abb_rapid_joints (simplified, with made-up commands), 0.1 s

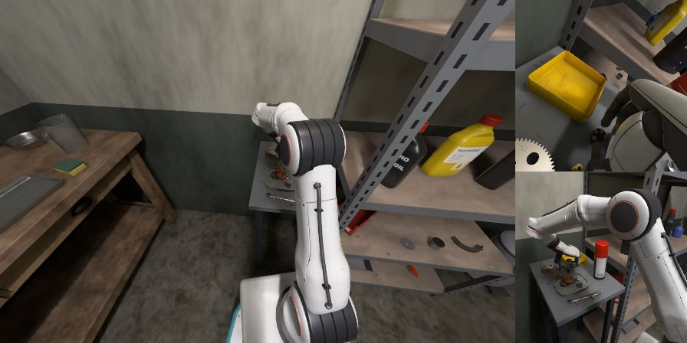R joints -3 30 83 -65 97 89, 655 -99 34, 2 0 -100, -25 -97 0, 17, tips 24 40 154, 24 94 157, 9 62 104, -14 57 92, -30 56 82. Torso joints 477. Base. Camera 23 146 616, 70 -9 -70, -13 -99 0
MoveAbsJ [-3.5,30.0,83.4,-65.1,96.9,89.4], v10, fine, tool0;
g_MoveTo 17.2;
Set_thumb [24.3,39.6,154.5];
Set_index [24.0,94.0,157.1];
Set_middle [8.9,62.1,104.5];
Set_ring [-13.9,57.5,91.9];
Set_little [-30.3,56.2,82.5];
Set_torso [477.2];
Set_base [0.0,0.0,0.0];

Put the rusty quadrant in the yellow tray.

MoveAbsJ [-3.5,29.7,83.2,-65.4,97.6,88.8], v20, fine, tool0;
g_MoveTo 16.8;
Set_thumb [24.2,39.4,154.4];
Set_index [23.7,93.7,157.0];
Set_middle [8.8,62.4,104.7];
Set_ring [-13.9,56.7,93.6];
Set_little [-30.0,56.0,83.7];
Set_base [0.0,0.1,0.0];
